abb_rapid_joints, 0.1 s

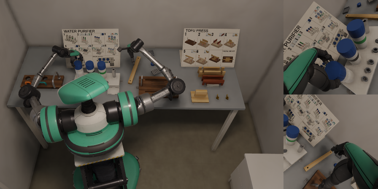R joints 96 81 -55 120 -97 88 -144, 462 -317 306, 0 0 -100, 100 1 0, 96, tips 15 -12 123, 21 106 124, 4 106 125, -13 107 122, -28 104 102. L joints 87 28 -66 77 79 -69 -5, 626 44 170, -1 0 -100, -65 76 1, 50, tips 18 -12 124, 24 -79 126, 5 -77 125, -10 -43 56, -22 -42 51. Torso joints 215. Base. Camera -725 -74 1533, 57 -15 -80, -25 -97 1
T_ROB_R: MoveAbsJ [96.0,81.1,-55.5,119.7,-97.5,88.1,-143.5], vmax, fine, tool0;
T_ROB_R: g_MoveTo 96.0;
T_ROB_R: Set_thumb [15.0,-12.1,123.1];
T_ROB_R: Set_index [21.1,105.7,124.2];
T_ROB_R: Set_middle [4.0,106.4,125.3];
T_ROB_R: Set_ring [-12.5,106.7,121.6];
T_ROB_R: Set_little [-28.1,104.4,102.2];
T_ROB_L: MoveAbsJ [87.2,28.0,-65.8,76.5,78.6,-68.8,-5.3], vmax, fine, tool0;
T_ROB_L: g_MoveTo 50.4;
T_ROB_L: Set_thumb [18.1,-12.3,124.4];
T_ROB_L: Set_index [24.1,-78.6,125.7];
T_ROB_L: Set_middle [5.2,-76.9,125.0];
T_ROB_L: Set_ring [-10.4,-42.5,55.6];
T_ROB_L: Set_little [-21.9,-41.6,50.9];
Set_torso [215.4];
Set_base [0.0,0.0,0.0];

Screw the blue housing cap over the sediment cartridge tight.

T_ROB_R: Set_thumb [14.9,-12.0,123.1];
T_ROB_R: Set_index [21.1,105.6,124.2];
T_ROB_R: Set_middle [3.9,106.3,125.3];
T_ROB_R: Set_ring [-12.6,106.7,121.6];
T_ROB_L: MoveAbsJ [87.2,27.9,-65.7,76.2,78.9,-68.9,-6.1], vmax, fine, tool0;
T_ROB_L: g_MoveTo 55.1;
T_ROB_L: Set_thumb [17.8,-9.7,124.6];
T_ROB_L: Set_index [24.2,-81.3,125.8];
T_ROB_L: Set_middle [4.9,-79.5,125.2];
T_ROB_L: Set_ring [-10.7,-42.8,55.2];
T_ROB_L: Set_little [-21.3,-41.3,51.4];
Set_base [0.1,-0.1,0.0];
